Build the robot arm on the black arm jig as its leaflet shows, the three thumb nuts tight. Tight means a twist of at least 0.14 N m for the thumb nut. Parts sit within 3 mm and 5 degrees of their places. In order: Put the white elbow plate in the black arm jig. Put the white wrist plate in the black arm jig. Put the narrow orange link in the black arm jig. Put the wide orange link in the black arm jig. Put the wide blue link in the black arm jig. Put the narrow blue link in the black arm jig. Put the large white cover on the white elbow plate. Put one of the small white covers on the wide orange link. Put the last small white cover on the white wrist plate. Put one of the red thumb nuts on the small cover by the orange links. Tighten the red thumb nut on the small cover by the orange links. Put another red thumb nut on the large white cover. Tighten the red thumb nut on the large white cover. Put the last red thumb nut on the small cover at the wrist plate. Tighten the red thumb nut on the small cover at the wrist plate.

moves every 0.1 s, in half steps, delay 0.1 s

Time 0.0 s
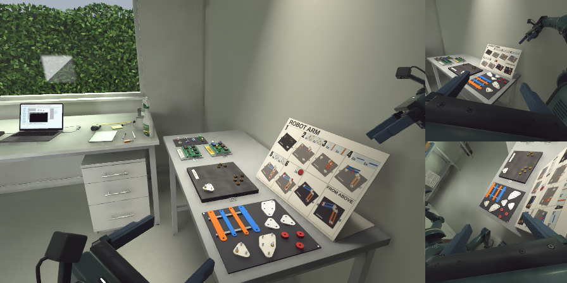C521 R599550386433573514544523587110e596529317 L490568319558507581581511442110e455633244

hold
R500496500 L500496500
R500488500e500488500 L500488500e500488500
R500478500e500476500 L500478500e502478501
R500466500e498464499 L500466500e502468501
R500458500e500458500 L500458500e500458500
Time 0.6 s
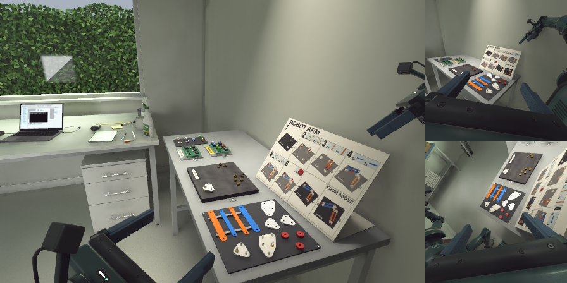C521 R599547386433573514544523587110e596527317 L490565319558507581581511442110e455631244

R500448500e502454501 L500446500e496446499
R500446500e504454501 L500446500e494446500
R500452500e502456501 L500452500e497452501
R500456500e500456500 L500458500e500456500
R500458500e500456500 L500458500e501458498
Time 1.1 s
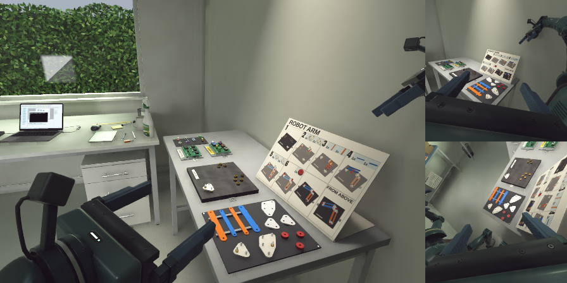C521 R599534386433573514544523587110e597515318 L490552319558507581581511442110e454618244

R500456500e500456500 L500456500e500456500
R500456500e500456500 L500456500e500456500
R500456500e500456500 L500456500e500456500
R500456500e500456500 L500456500e500456500
R500456500e500456500 L500456500e500456500
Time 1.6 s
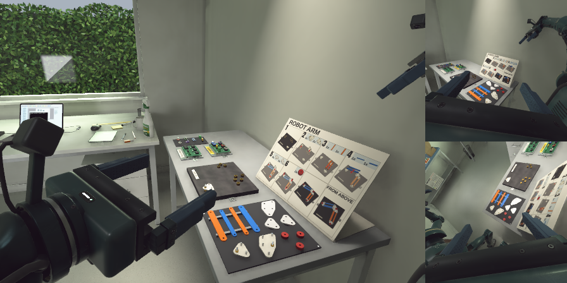C521 R599522386433573514544523587110e597503318 L490540319558507581581511442110e454606244

R500458500e500456500 L500458500e500458500
R500460500e500458500 L500460500e502460501
R500458500e500458500 L500460500e500460500
R500458500e500458500 L500460500e500460500
R500458500e500458500 L500458500e500458500
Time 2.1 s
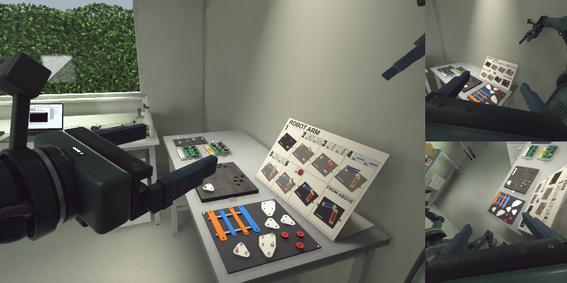C521 R599511386433573514544523587110e597492318 L490529319558507581581511442110e455595244

R500458500e500458500 L500458500e500458500
R500464500e498458499 L500462500e502462501
R500474500e494462500 L500472500e508474501
R500486500e496476501 L500486500
L500496500
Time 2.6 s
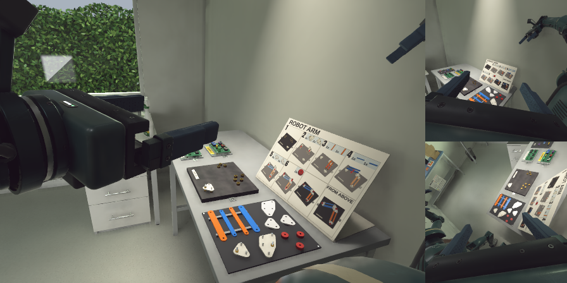C521 R599502386433573514544523587110e596481317 L490520319558507581581511442110e455585244

hold
hold
hold
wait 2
B500502499
B500505497
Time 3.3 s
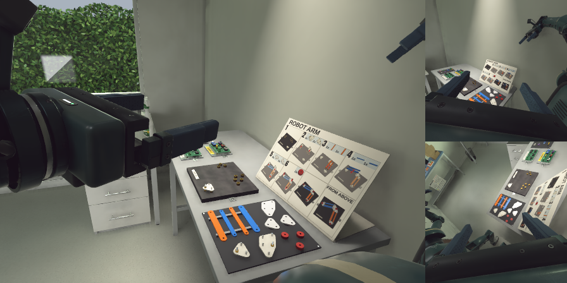C521 R599502386433573514544523587110e596480317 L490520319558507581581511442110e456585244

B500507495
B501509494
B501511493
B501514492
B501516490
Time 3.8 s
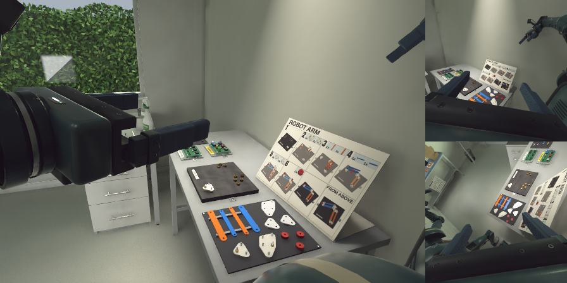C521 R598502384433573515545523586110e593480316 L488520320559507580580511441110e451585245

B501519489
B501521488
B501522486
B501524485
B502526484
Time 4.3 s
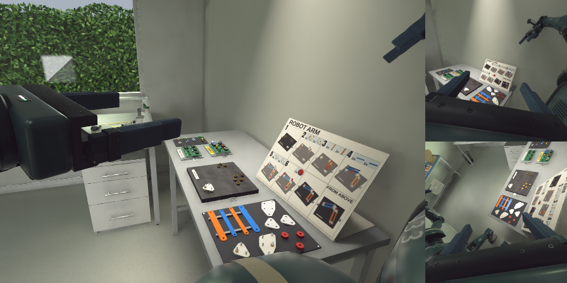C521 R593502381434573518549523584110e586480313 L480520321562507578577511437110e441585248

B502528483
B502530481
B502532480
B502533479
B502534479
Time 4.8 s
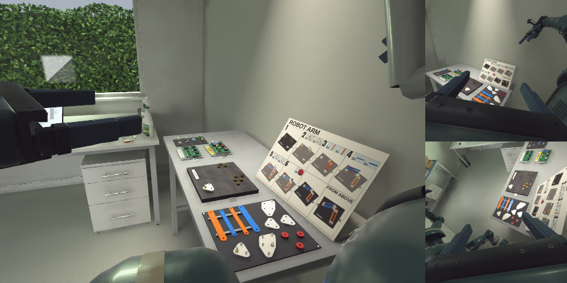C521 R586502376435573522554523581110e574480309 L470519324567507574573511432110e425585253

B502536478
B503537478
B503538477
B503539476
B502540475
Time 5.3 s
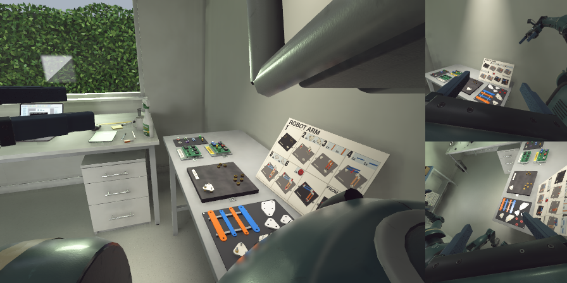C521 R576502371437573527560523576110e559480305 L456520328573507568567511427110e406585261

B502540475
B503541475
B503541475
B503541474
B503542474
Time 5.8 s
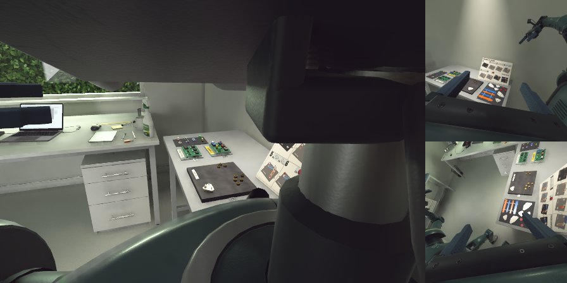C521 R565502366440573533567523570110e542480301 L441520334579507561560511421110e386585272

B503542474
B503542474
B503541474
B503541475
B503540476
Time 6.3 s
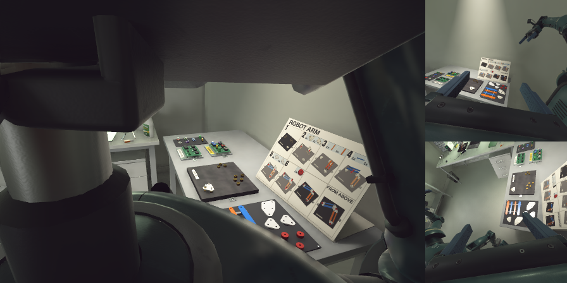C521 R553502362444573539574523563110e524480300 L427520342585507553552511415110e366585286

B503540476
B502539476
B502538476
B502537477
B503536478
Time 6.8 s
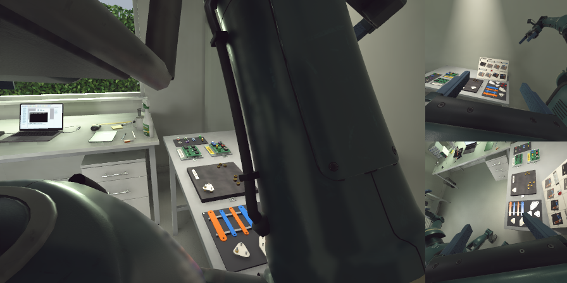C521 R541502359447573543579523557110e507480300 L414520350589507545544511411110e348585300

B503534479
B502533479
B502531480
B502530482
B502528483
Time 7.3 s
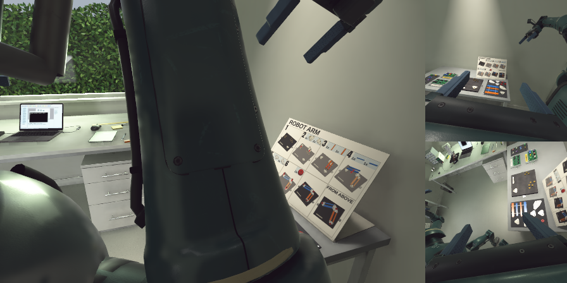C521 R531502357451573547583523550110e492480301 L404520359592507538537511408110e334585313

B501527484
B501524485
B501522486
B502520487
B501518489
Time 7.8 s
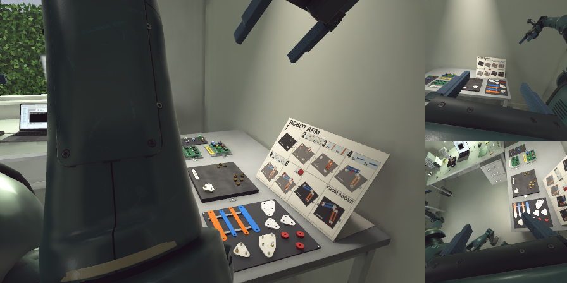C521 R523502356454573550586523545110e481480302 L396520365594507533532511406110e324585324

B501516491
B501514492
B501512493
B500509494
B500507495
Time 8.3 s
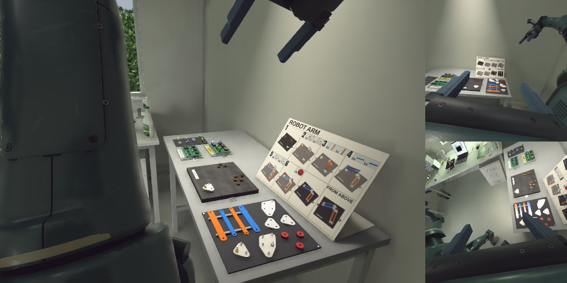C521 R519502356455573552587523543110e475480304 L392520369595507530529511405110e318585331

hold
B500502499
B501502499
B502503497
B503505495
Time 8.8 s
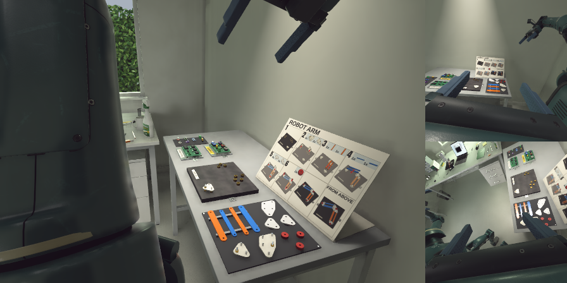C521 R517502356456573552588523542110e473480304 L391520371596507529528511405110e317585333

B505508493
B507511491
B509513489
B510515487
B512517484
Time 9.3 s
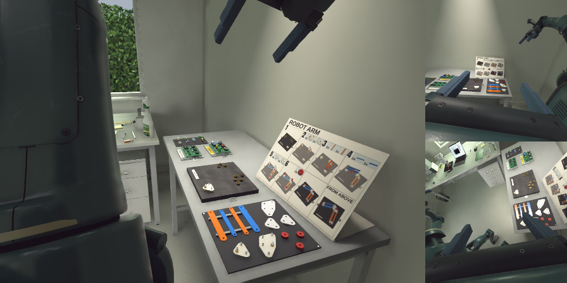C521 R516502358457573553589523539110e471480307 L390520376596507526525511404110e315585340

B513519482
B515521481
B516523479
B518525477
B519528475
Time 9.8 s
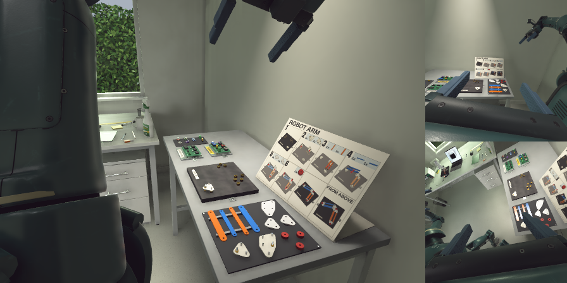C521 R515502362461573556591523533110e466480315 L390519389598507520519511402110e313585358

B520529474
B521531472
B523532470
B524533469
B525535468
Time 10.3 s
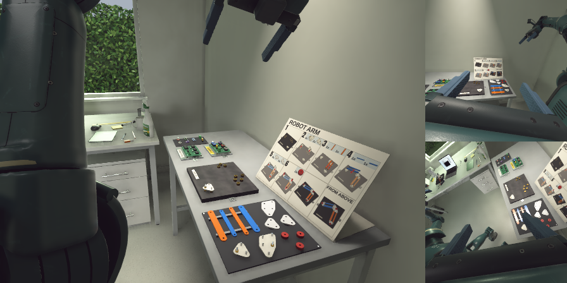C521 R512502369467573560594523524110e459480327 L391519408599507510509511401110e311585384

B525536468
B526537466
B527538465
B528539464
B528539464
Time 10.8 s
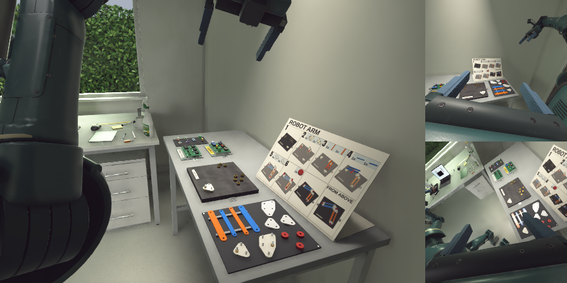C521 R510502378474573563596523512110e452480342 L394519431600507498497511401110e312585418

B528540463
B528540463
B529541463
B530541463
B529541463
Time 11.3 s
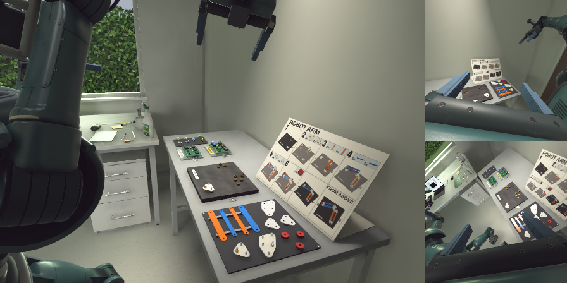C521 R509502387483573566597523499110e447480360 L402519456598507484483511402110e319585454

B529541462
B529540463
B529540463
B528539464
B527538465
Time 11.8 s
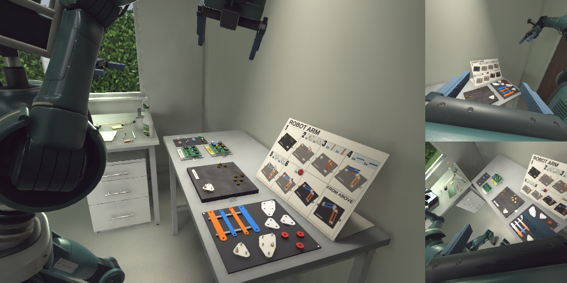C521 R510502398492573568596523486110e444480379 L412520480595507471470511405110e330585489

B526537466
B525536467
B525536467
B524535469
B524533470
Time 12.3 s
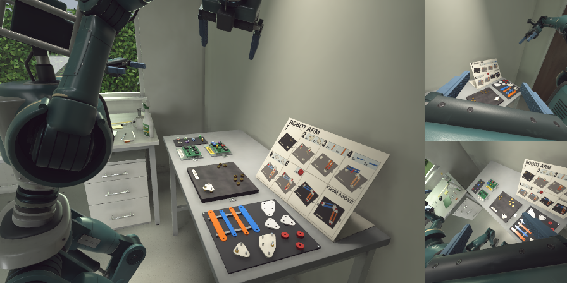C521 R511502406501573568594523474110e444480396 L425520500591507459459511410110e344585519

B522531471
B521530472
B519528474
B518526477
B517524478
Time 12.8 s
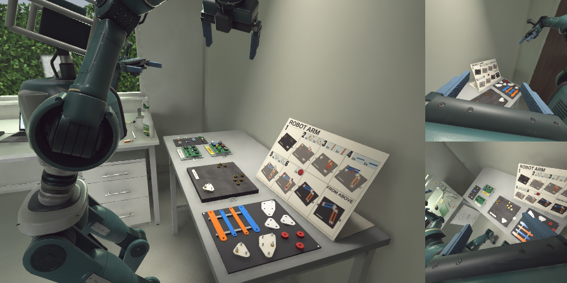C521 R513502413507573568591523465110e445480410 L436520514587507451450511414110e359585544

B516523480
B514521481
B512518483
B511516485
B509513488
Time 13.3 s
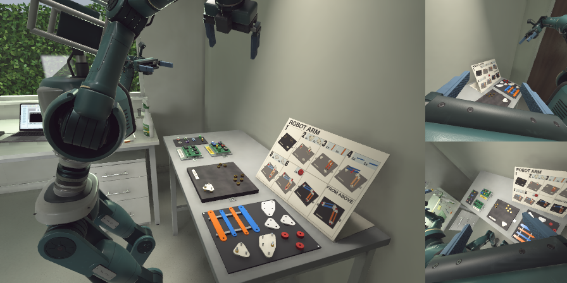C521 R515502419513573567588523458110e447480420 L447520526582507444443511418110e371585559

B508511490
B506509492
B504507494
B503504497
hold
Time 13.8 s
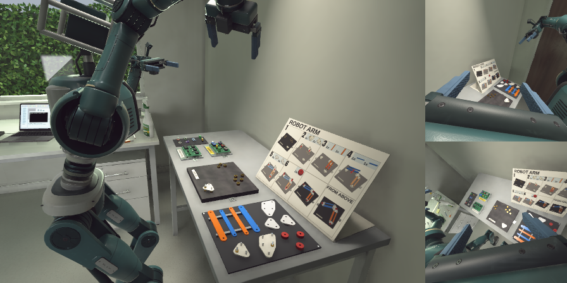C521 R516502421515573567586523455110e448480425 L452520531580507441441511420110e377585567

hold
hold
hold
hold
hold
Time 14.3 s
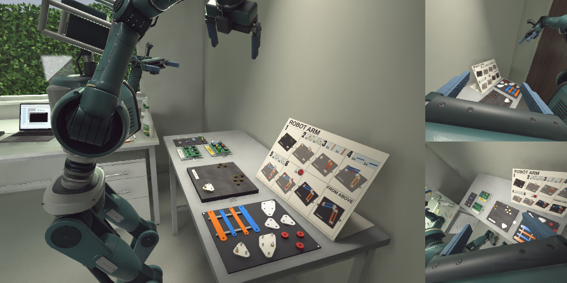C521 R516502421515573567586523455110e448480425 L452520531580507441440511420110e377585567

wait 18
R505504497499502502500
R511506493497506501500
R517510487495510503500
R522514484495514503500
R528518479492516504500
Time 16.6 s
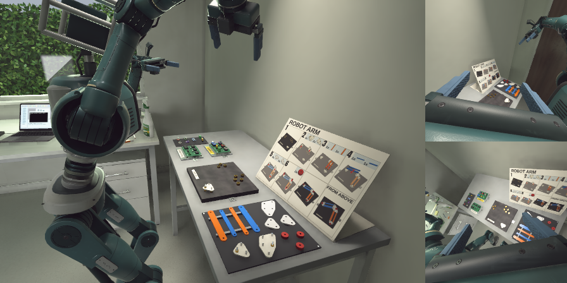C521 R518503420517574565584524451110e449481425 L452520531580507441440511420110e377585567

R531522474492520504500
R537526470490522505500
R539530464488526505500
R543534457486530506500
R545536451484532505500e537522508
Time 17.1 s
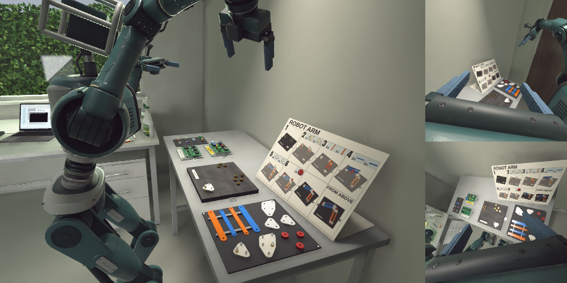C521 R527509412525580555572522435110e455483426 L452520531580507441440511420110e377585567

R549540446482534505500e541526509
R548544442479534506500e542528507
R543548438477534507500e542530505
R538554434474530508500e542534507
R531562436472526510500e543540510
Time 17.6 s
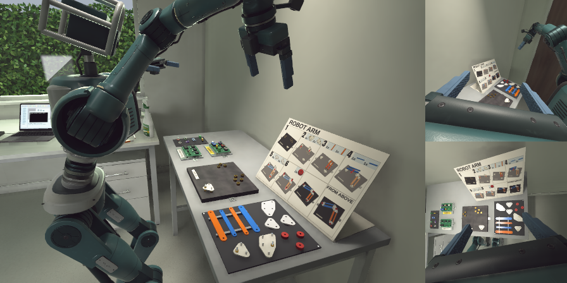C521 R539520398533589531548513413110e465490427 L452520531580507441440511420110e377585567

R523568436468520515500e545544510
R513576439464512520500e544550512
R503582440460504525500e544554512
R492584441461500529500e542560513
R485582441460496533500e542564513
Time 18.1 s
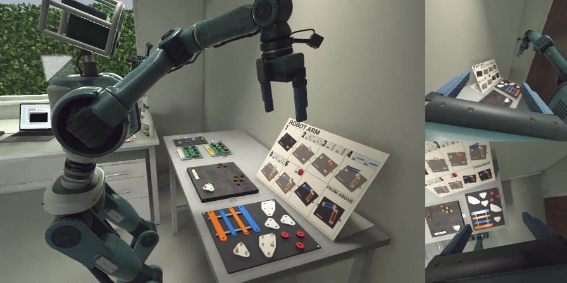C521 R544539381521598499535491407110e477502430 L452520531580507441440511420110e377585567

R480580437459494537500e541570511
R477576436457492541500e537576510
R471570434457490543500e533578509
R468562435456488545500e530586510
R468554437456486547500
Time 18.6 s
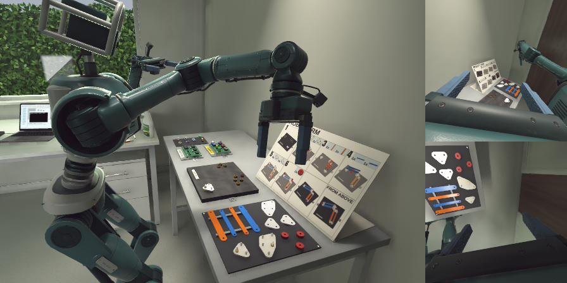C521 R538559364489592462547471417110e487520432 L452520531580507441440511420110e377585567

R467548439456486551500
R469540440455484555500e516596501
R470532444456484557500e510604501
R474526450458482560500e503606499
R479520455457482562500e495606496
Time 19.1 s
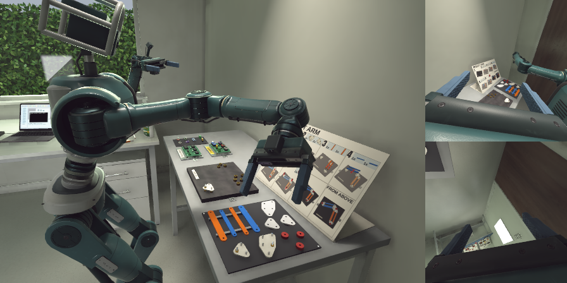C521 R530571348461557428572470437110e492545433 L452520531580507441440511420110e377585567

R485516462458482564500e487604494
R493514470458480566500e479606493
R499514479458480571500e469608492
R506518487458482573500e462606488
R514522496458482573500e457602482
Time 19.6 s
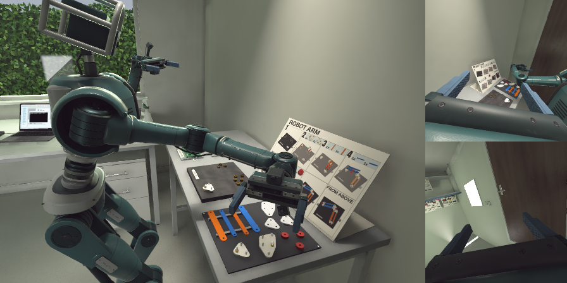C521 R526576339458500409591501458110e488572432 L452520531580507441440511420110e377585567

R525510502453482573500e451598476
R543450510442484561500e460584460
R559360519434486527500e492550445
R554288534433486493500e528510440
R534260551435486475500e543486438
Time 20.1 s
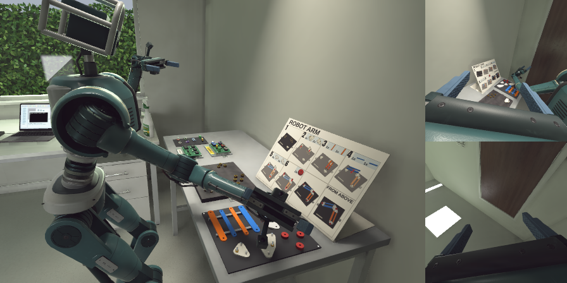C521 R535565339486441420587531462110e479594423 L452520531580507441440511420110e377585567

R513264571436488471500e546476437
R494280591435490475500e542474436
R481300610432492476500e538472434
R472324626431492478500e534470433
R467352636430496482500e530468434
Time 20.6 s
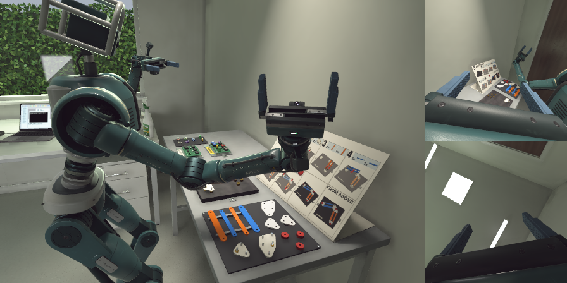C521 R539512356477412459593493463110e490589407 L452519531580507441440511420110e377585567

R464380646432500484500e526466433
R464410652433502487500e524466432
R467440655432502489500e520464433
R474468653432506491500e515464433
R482496648433508493500e511462432
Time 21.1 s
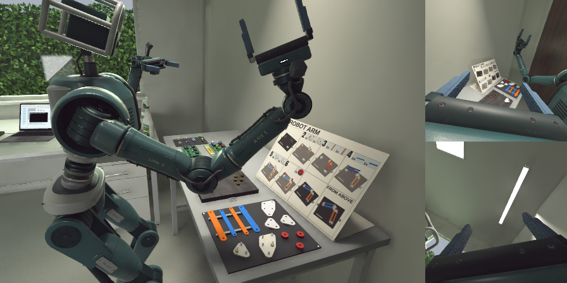C521 R531479394464408515590461479110e497580390 L452520531580507441440511420110e377585567

R491524638434510496500e507464433
R500546624436512496500e502464435
R508566612437514499500e498464434
R516584593439516501500e496466436
R524598575442516502500e492466439
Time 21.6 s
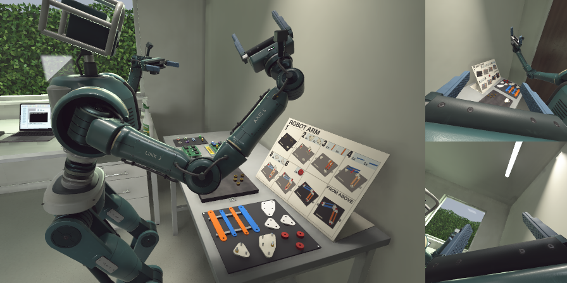C521 R529483431464435567587450498110e498571374 L452519531580507441440511420110e377585567

R532610559444516503500e488466439
R536618539446518506500e487468443
R540626519448518506500e482470444
R541630503449518507500e480470445
R542630486451520507500e479474449
